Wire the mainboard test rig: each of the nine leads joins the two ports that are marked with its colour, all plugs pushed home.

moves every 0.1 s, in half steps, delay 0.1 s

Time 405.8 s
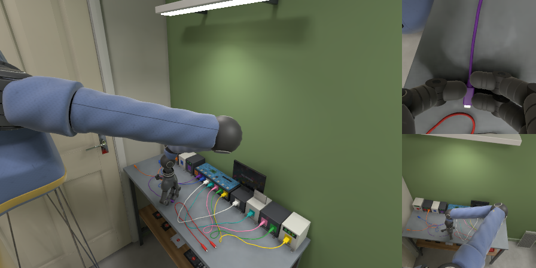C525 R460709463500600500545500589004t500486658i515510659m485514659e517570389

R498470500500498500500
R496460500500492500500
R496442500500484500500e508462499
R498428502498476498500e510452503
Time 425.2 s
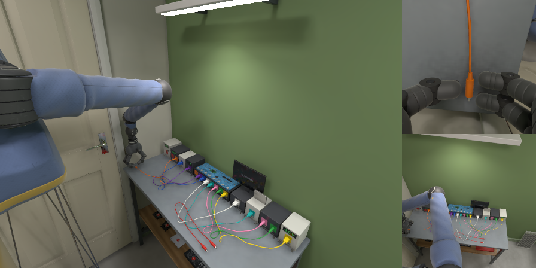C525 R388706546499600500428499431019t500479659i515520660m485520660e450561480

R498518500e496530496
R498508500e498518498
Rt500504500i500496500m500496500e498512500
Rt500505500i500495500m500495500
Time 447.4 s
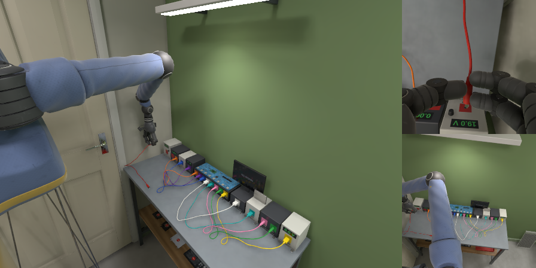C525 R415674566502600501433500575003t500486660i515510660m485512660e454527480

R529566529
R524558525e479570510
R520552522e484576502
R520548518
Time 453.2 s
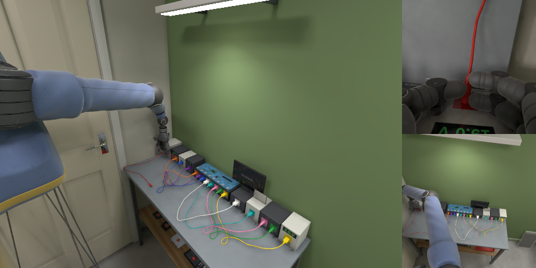C525 R432698581498600498431499573002t500485661i515509660m485510660e440563484

R500498500498500502500t500518487i500488492m500486492
Rt500506496i500496497m500495497
R500496500498502502500t500499500i500501500m500501500
Rt500498500i500502500m500502500
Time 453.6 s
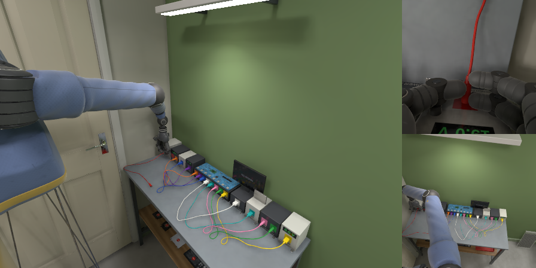C525 R432698581498600499431499572002t500485661i515509660m485510660e441562484

Rt500496500i500504500m500504500
Rt500495500i500505500m500505500
Rt500494499i500507500m500508500
Rm500508501
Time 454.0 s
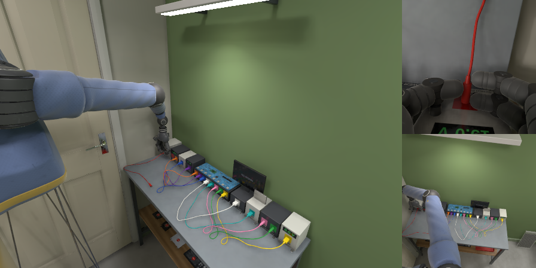C525 R432698581498600499431499572010t500481660i515513660m485513660e442562484

Rt500499498m500508501
Rt500501499
R498494500t500502499
R492478495t500502500
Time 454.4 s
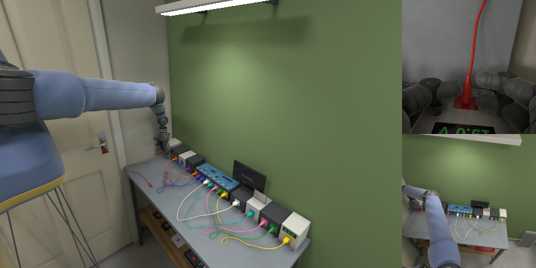C525 R432698581498600499431499572018t500479659i515517660m485520660e441562484

R484460484
R470458457500508498500i500499499m500500499
R461466428500516498500t500502499i500498499m500498499e574472465
R474476403500532500500t500501499i500499499e592486449
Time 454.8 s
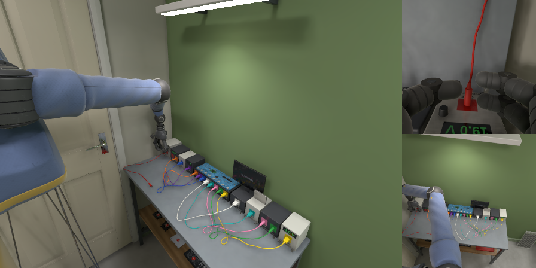C525 R427691575499600499434500575017t500480659i515517660m485521660e449557481

R490488386500546500500t500499500i500502500e599506436
R502498382498552500500t500497500i500504500e596518426
R502500382498552502500t500498501m500500501e586526426
R502500382498554502500e580526424
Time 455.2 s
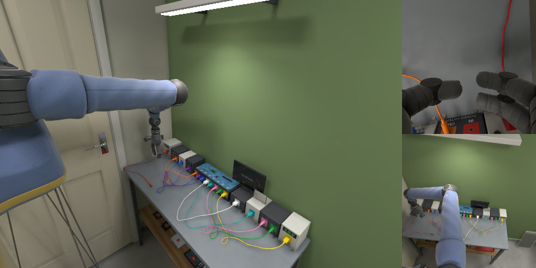C525 R426689552500600500462499593018t500479658i515519660m485520659e470555468

R502500384498554502500e574524423
R502500384498554500500
R502500382498554500500
R502498384498552502500
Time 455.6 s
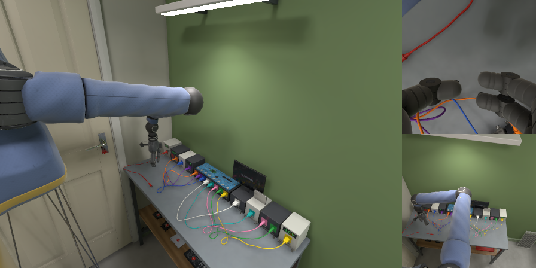C525 R427689523500600501507499600019t500479659i515520660m485520660e491562446

R504500386496552502500e550520427
R501500390496550500500e543516432
R500498400498546500500e539516434
R500498422498536500500
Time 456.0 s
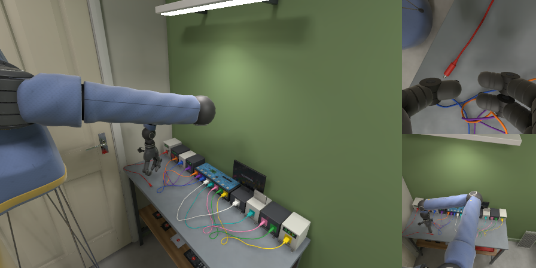C525 R428689502500600501539499592019t500479659i515520660m485520660e499565434

R500498446498526500500
R497500472
R499500492498504500500
hold
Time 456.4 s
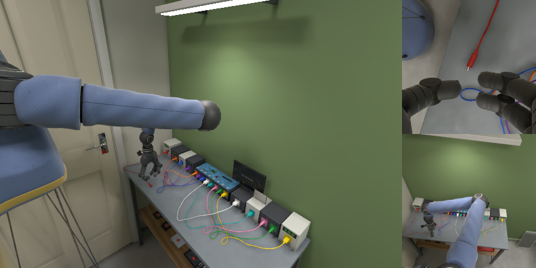C525 R428689492500600501554500584019t500479659i515520660m485520660e504567425

hold
R491512505498506500500
R485528512498512500500
R482536516500516500500
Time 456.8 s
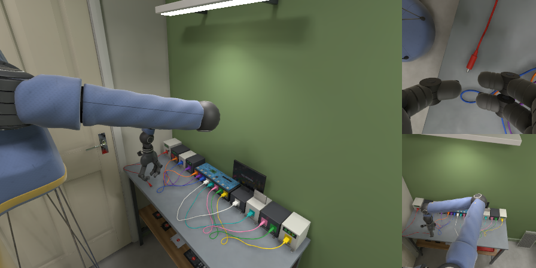C525 R427691493500600499557501582019t500479659i515520660m485520660e503568426

R482536516500516500500
R480536516500516498500e480564496
R482536516502516498500e478590480
R487542511500514500500e477594473
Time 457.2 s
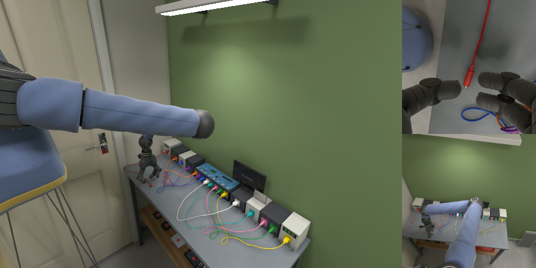C525 R424700497500600499566501575019t500479659i515520660m485520660e499577428

R493538505500508500500e482562482
R494532501e490522497
R496522502502500498500e497496506
R496516500e501488508
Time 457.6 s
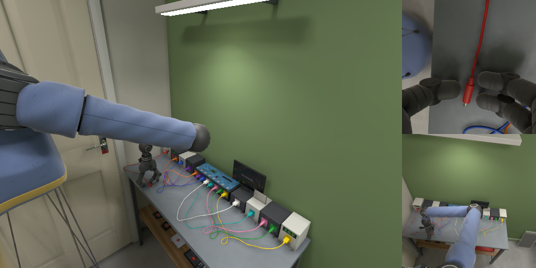C525 R422708498499600499570501572019t500479659i515520660m485520660e495590426

R498508498e502490504
Rt500502500i500499500m500498500
R498502500t500505500i500496500m500495500
hold
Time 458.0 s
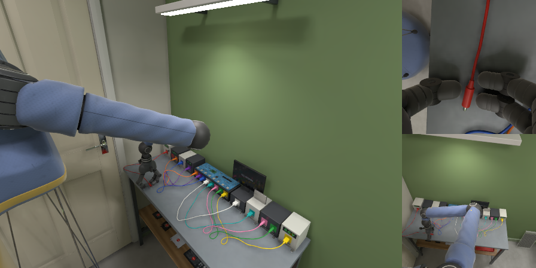C525 R422709498500600500570500571017t500480658i515520660m485519660e495588427

Rt500504500i500496500m500496500
Rt500503501i500496501m500496501
Ri500496501m500496501
Rt500503501i500496501m500496501
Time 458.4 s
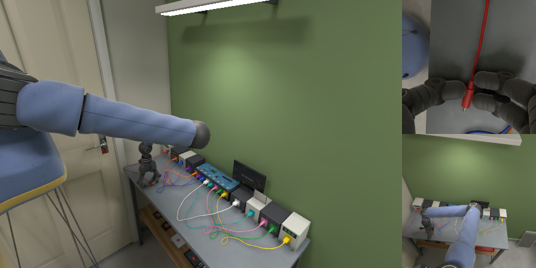C525 R422709498500600500570500571007t500485658i515515660m485514660e495588427

Rt500498500i500495500m500501500
Ri500495500m500501500
Rt500505497i500496498m500495498
Rt500513493i500491495m500489495
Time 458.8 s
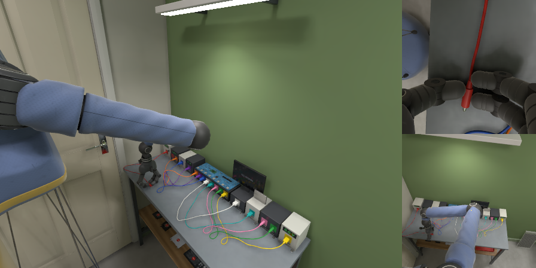C525 R423709498500600500570500571006t500484658i515511660m485513660e495588427

Rt500520488i500486491m500484491
Rt500519488i500485491m500483491
hold
Rt500518488
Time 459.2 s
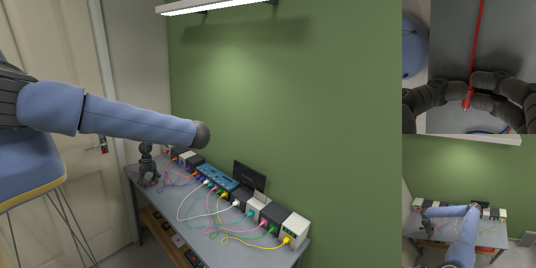C525 R422709498500600500570500571001t500488657i515511659m485512659e495588427

hold
Ri500484491
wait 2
R498492498
R498480498e505500494
R498468500500498500500t500518488i500485491e507496495
R496460500500494500500t500515491i500488493m500486493e508482501
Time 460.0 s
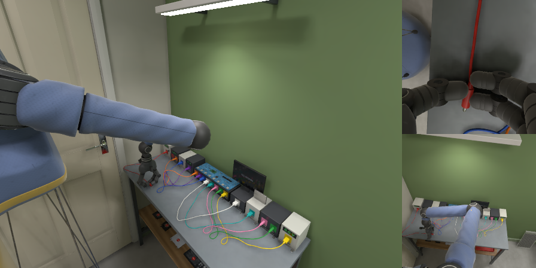C525 R423708498500600500570500571001t500488658i515510659m485511660e495588427

R496444500500484500500t500514492i500489494m500487494e514438520
R498430502498476500500e516398538
R499422510498468500500t500515491i500488493m500486493e514386542
R500426518496460502500t500517489i500486492m500484491e507412533
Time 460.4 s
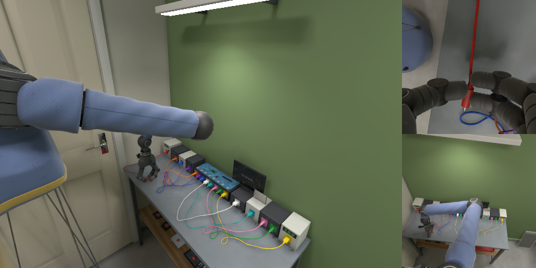C525 R423696498500600500562500579001t500488658i515511660m485512660e498576431

R504442535494454503500t500519487i500484490m500483490e495442532
R507462549491452505500t500520486i500483490m500482489e484456539
R510482561489452505500e468442561
R509494569490452503500e454442574
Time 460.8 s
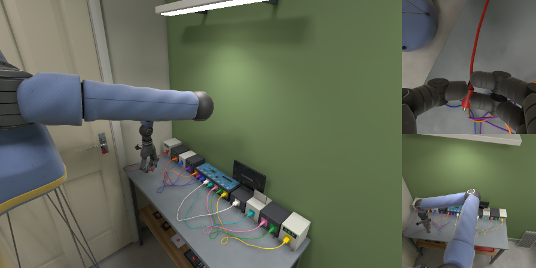C525 R424684505498600496533504594001t500488658i515510660m485512660e497560439

R508498573490452503500e448460571
R509502571490450503500e440476572
R511502569490450501500e427460583
R509502569490452499500e417456586
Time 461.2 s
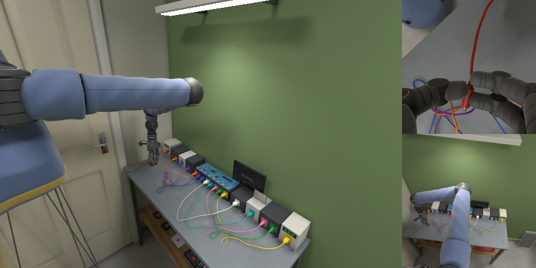C525 R426684520498599487496513599001t500488658i515510660m485512660e486550455

R509502571490452497500e409470583
R509502571490450495500
R509504571490450495500
R509506569490452495500
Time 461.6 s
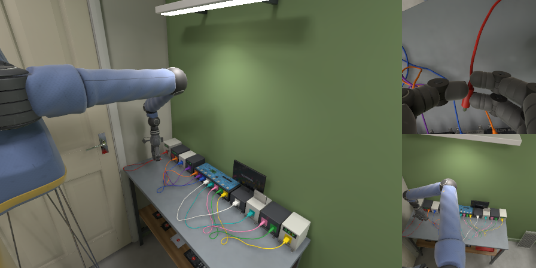C525 R429685536506598479461521590001t500488658i515510660m485512660e467543472

R513512570493454493500
R515518568493456493500
R516528556495466493500
R518538542499478494500
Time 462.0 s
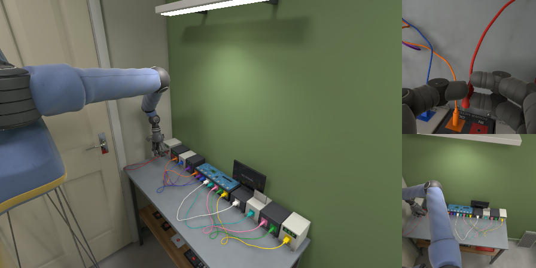C525 R433688551516596476434529569001t500488658i515510660m485511660e445545485

R521544528500490496500
R520544518e466568502
R519532514e476562498
R517518510e482546496
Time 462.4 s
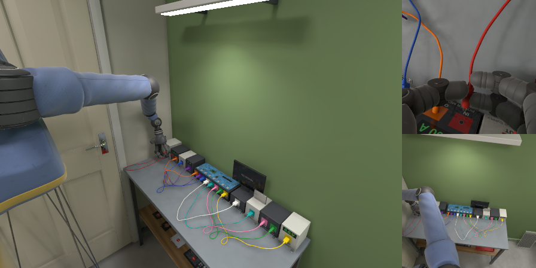C525 R437697559520595476428531561001t500488658i515510660m485512660e434555488

R510504505t500517489i500486492m500484491
Rt500514491i500488493m500486493
R498498498
hold
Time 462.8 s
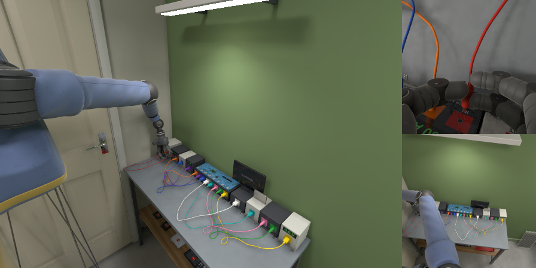C525 R440699561521595476428531562001t500488658i515510660m485511660e432560488

R500498498
R506496501500500502500
R512496505498502504500
R513496507497502506500
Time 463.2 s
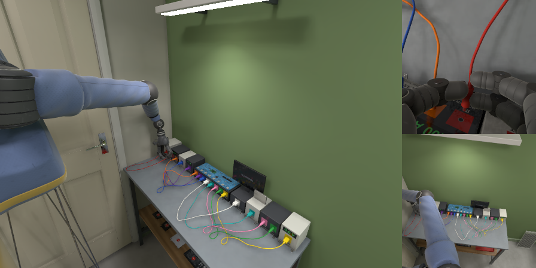C525 R441699561520595476428531562001t500488658i515510660m485511661e432560488

R509496507498502504500
R509494507
R506494505
R508496503
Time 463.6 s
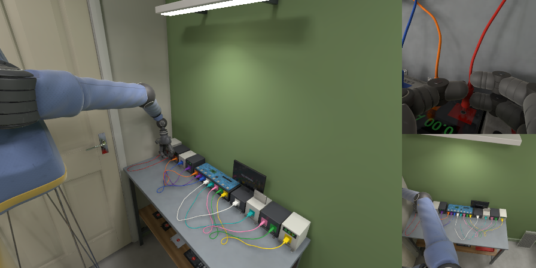C525 R443699563517595474428530562001t500488658i515510660m485512661e428564489

R510498505t500516490i500487492m500485492
Rt500518489i500485491m500484491
Rt500519487i500484490m500482490
R502498498t500520486i500483489m500482489
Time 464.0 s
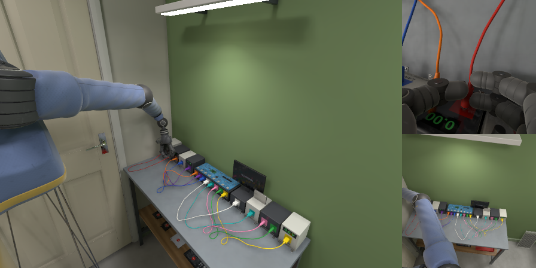C525 R444699564517595474428530562001t500488658i515511661m485511660e426565489

hold
Rm500482489
R506498501498500502500
R510498503
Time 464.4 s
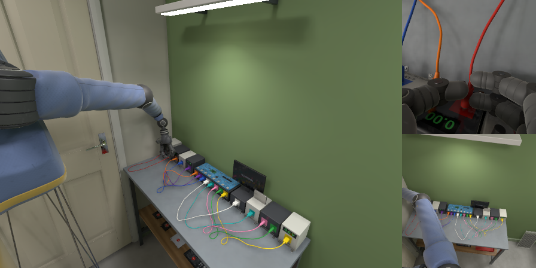C525 R444699565517595474428530562001t500488658i515511660m485511660e426565489

hold
R508496501
hold
hold
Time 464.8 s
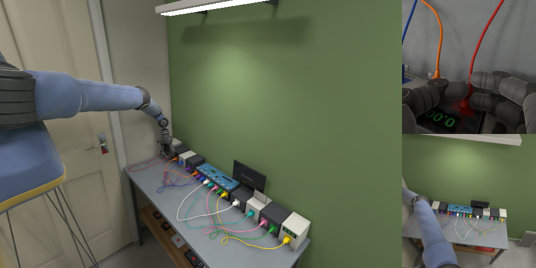C525 R445699565516595473427530562001t500488658i515511661m485511660e422568490

hold
Rt500515490i500488492m500488493
R506498501500500502500t500503497i500498497m500498498
Rt500494500i500506499m500506500
Rt500493500i500507499m500507500
Rt500494501i500507500m500507500
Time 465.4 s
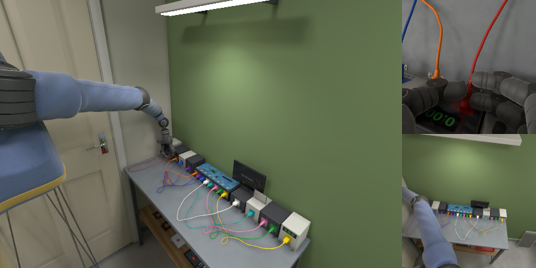C525 R445699565516595474427529562004t500486658i515512660m485512660e422568490

Rt500496501i500503501m500506500
Rt500497501
R503494488
R496494481t500499500
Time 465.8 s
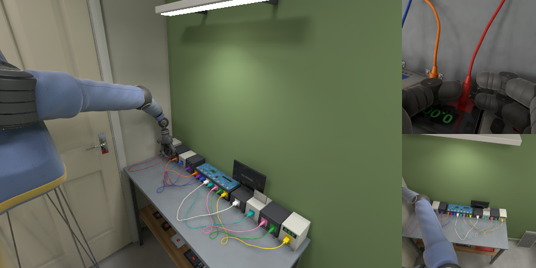C525 R445699566516596476427528562017t500480659i515518660m485519660e424567489

R487490474m500500501
R478478476t500501500m500499501
R474466481t500502500m500498500
R476454483506500505500m500498500
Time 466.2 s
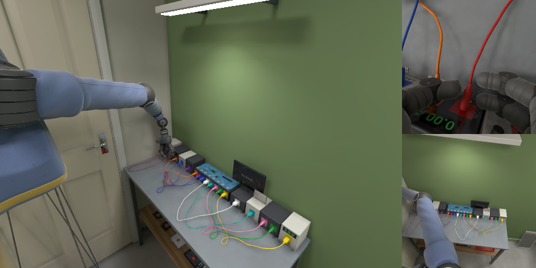C525 R442696563516595474427529562017t500479659i515518660m485520661e431560489

R476446481511502507500t500496500i500505500m500503500
R482438476517502512500t500491500i500510500m500509500
R487434469519502514500t500491500
R507422452517504510500e624434430
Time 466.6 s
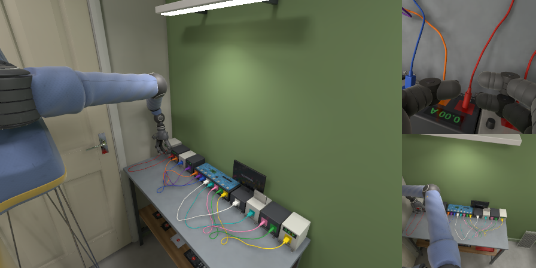C525 R438687560512597481427522564023t500476659i515522660m485522660e448549483

R521416438516504506500i500502500e618432426
R534412427512504503500e611432419
R542414420508506501500e595436419
R549414419506506501500
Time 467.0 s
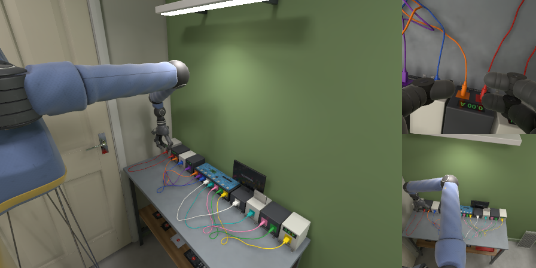C525 R442670548508599493427511568034t500471659i515528660m485528660e474533466

R548414421506504499500
R548414421506504499500
R546414420504506498500e561440414
R548414421504506498500
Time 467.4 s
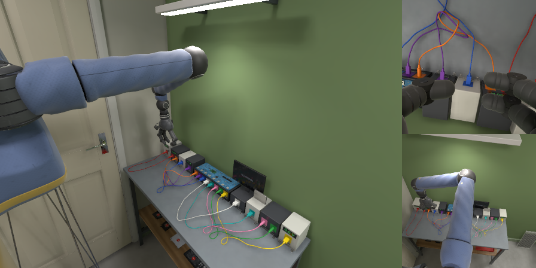C525 R453652531509600499430507571035t500471659i515528660m485528660e493520447

R546414420504506496500
R547414418506504497500
R546414420506504497500e545444394
R548414421504506496500
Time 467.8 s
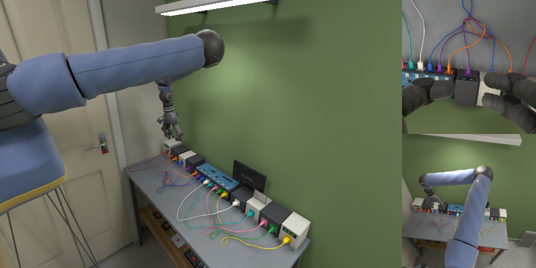C525 R463634513512599504433505574035t500471659i515528660m485528660e505507425

R546414420504506496500
R546414420504504496500
R546414420504504496500e526460384
R546414422506504497500e518460383
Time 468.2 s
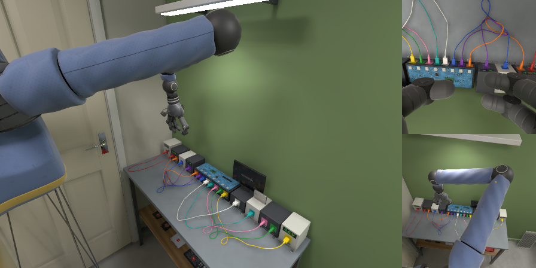C525 R474616496514599508436503576035t500471659i515528660m485528660e513496401

R546416422506506497500
R544420426504506496500
R537428433502504496500e507480398
R529444451502502496500e496470421
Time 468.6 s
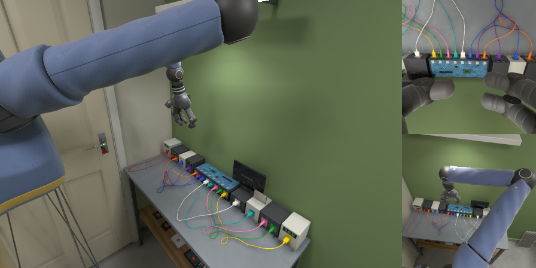C525 R485598479517598513438500579035t500471659i515528660m485528660e516489375

R519460468e490462445
R508478485e491474471
R499490494
hold
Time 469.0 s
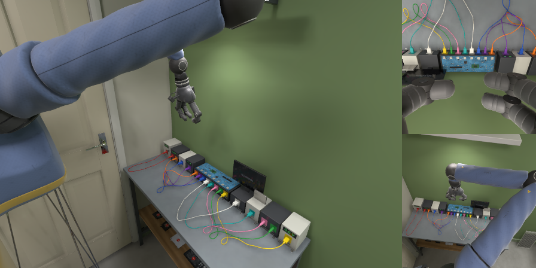C525 R490590471518597515439499579035t500471659i515528660m485528660e515481363

hold
R502522502t500503500i500497500m500497500e502502502
R505548507498498502500t500505499i500497499m500497499e505512513
R507574513498496504500t500503500i500497500m500497500e514538520
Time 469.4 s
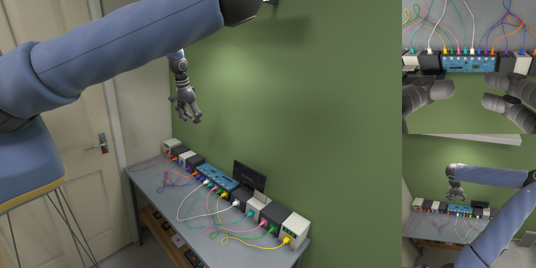C525 R491592471518597514439500579034t500471659i515527660m485527660e514481363

R510594517495496506500t500505498i500496498m500496498e519554528
R514608518495496508500t500499500i500499500m500499500e521564530
R512610519495496508500e519566534
R512612517495494506500t500498501i500501501e516566536
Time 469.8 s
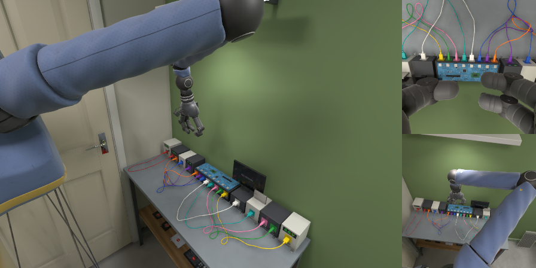C525 R493611475514598511437500578025t500476657i515523659m485523659e517490371

R512612517495494506500e517570532
R512610517497494506500e512572535
R512612517497494506500e510572535
R512612517495496506500e506568543
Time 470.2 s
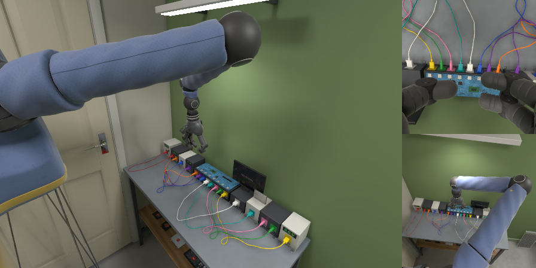C525 R497637479508599507434500575028t500474659i515524660m485524660e520504380

R514612518495496506500e504572543
R514612518495494506500e502576542
R512610517496494504500e497574548
R512606517498496504500e496570542
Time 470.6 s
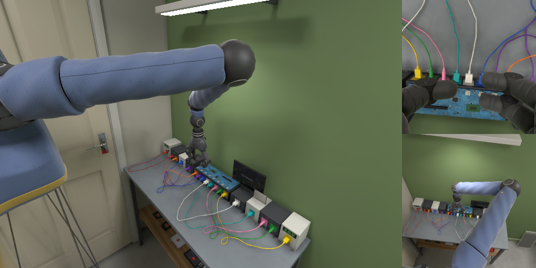C525 R500662482503600502431500572028t500474659i515524660m485524660e520518391

R509596515498496504500
R505574507e498570516
R500550502e502566498
R498524498e503544492
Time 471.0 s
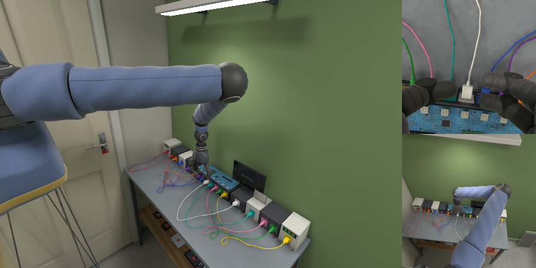C525 R503683485500600499429501570028t500474659i515524660m485524660e519533399

hold
R498496502
hold
hold
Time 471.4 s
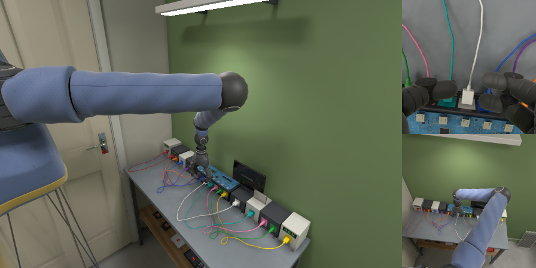C525 R503687485501600500429500570028t500474659i515524660m485524660e519538398

hold
hold
R496494500
R496494502
hold
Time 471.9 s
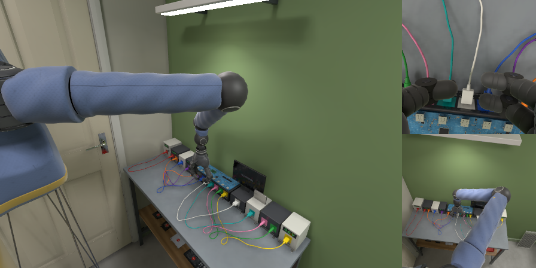C525 R503687485501600500429500570028t500474659i515524660m485524660e519537397

hold
hold
R498502496499500506500
R499508492501500510500
